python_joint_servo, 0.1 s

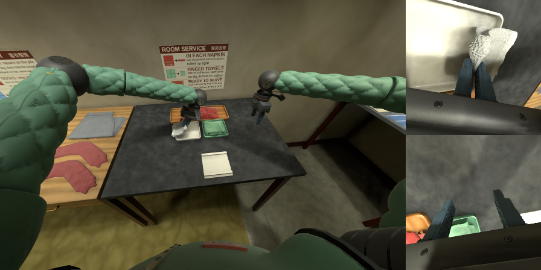R joints 96 66 -102 116 89 -83 -39, 682 -370 962, 0 0 -100, -100 1 0, 59. L joints 95 16 -115 92 87 -91 74, 778 21 867, 0 43 -90, 1 90 43, 7. Torso joints 674. Base. Head -7 46. Camera 144 -15 1433, 68 -8 -72, -12 -99 0
right.servo_j([1.674, 1.149, -1.786, 2.026, 1.547, -1.442, -0.685])
right.gripper.move(0.059)
left.servo_j([1.666, 0.285, -2.005, 1.597, 1.521, -1.588, 1.298])
left.gripper.move(0.007)
torso.move(0.674)
base.move(0.000, 0.000, 0.000)
head.move(-0.122, 0.800)

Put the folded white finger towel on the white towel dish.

left.servo_j([1.654, 0.248, -2.015, 1.570, 1.515, -1.610, 1.310])
left.gripper.move(0.006)
head.move(-0.123, 0.800)
